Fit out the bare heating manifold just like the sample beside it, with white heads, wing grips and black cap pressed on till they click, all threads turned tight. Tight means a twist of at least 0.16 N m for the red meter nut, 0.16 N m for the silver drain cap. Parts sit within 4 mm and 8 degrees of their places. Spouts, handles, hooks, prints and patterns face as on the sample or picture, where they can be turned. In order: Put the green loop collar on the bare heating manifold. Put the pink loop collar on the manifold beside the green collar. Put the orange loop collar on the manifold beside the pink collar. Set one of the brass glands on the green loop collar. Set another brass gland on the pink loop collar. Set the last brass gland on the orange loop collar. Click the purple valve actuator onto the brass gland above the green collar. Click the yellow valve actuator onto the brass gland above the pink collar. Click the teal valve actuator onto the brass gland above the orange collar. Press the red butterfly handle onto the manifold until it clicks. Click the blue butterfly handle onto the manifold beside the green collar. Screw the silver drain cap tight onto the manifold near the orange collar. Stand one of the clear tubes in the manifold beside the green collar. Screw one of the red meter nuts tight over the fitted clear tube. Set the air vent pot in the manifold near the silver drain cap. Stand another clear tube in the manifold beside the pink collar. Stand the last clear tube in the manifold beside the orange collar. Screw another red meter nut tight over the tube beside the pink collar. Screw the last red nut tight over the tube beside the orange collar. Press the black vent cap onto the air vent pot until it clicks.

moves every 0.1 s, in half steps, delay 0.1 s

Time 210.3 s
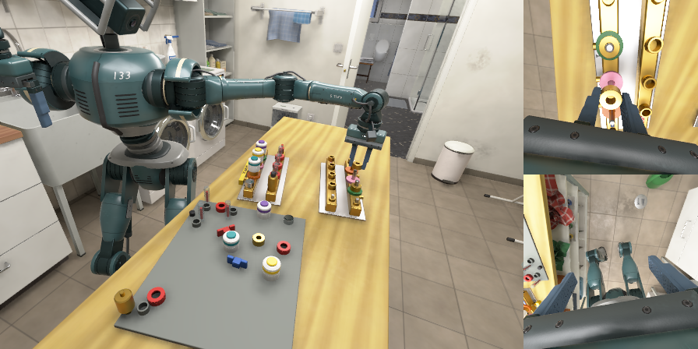C531 R369565391500600500400500506110e297522409 L581610446500600499411501546030e519560488

L500510500
L500512500
L500514500
L500516500
L500522500
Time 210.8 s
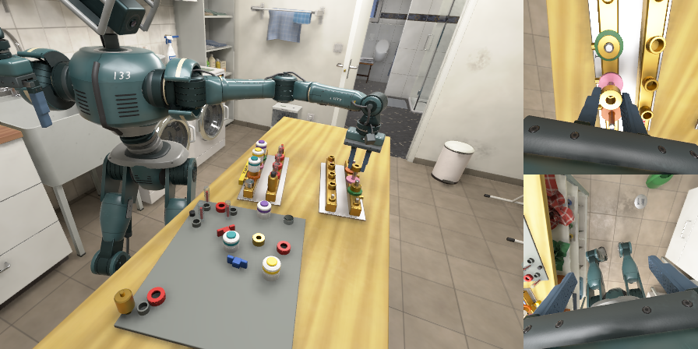C531 R369565391500600500400500506110e297522409 L581613446500600499411501545030e519561488

L500526500
L500528500
L500526500
L500518500
L500512500
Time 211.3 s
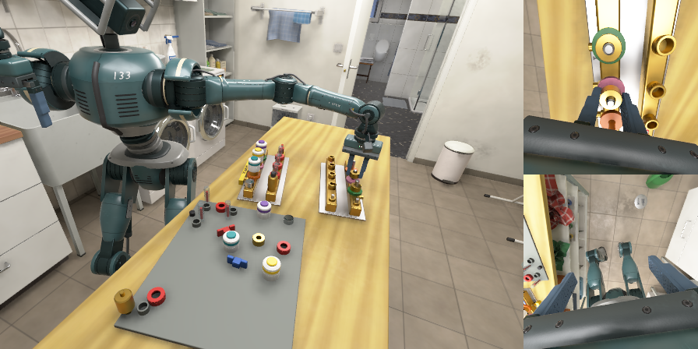C531 R369565391500600500400500506110e297522409 L581619446500600499411501545030e519562488

hold
hold
hold
L500500500500500500513
hold
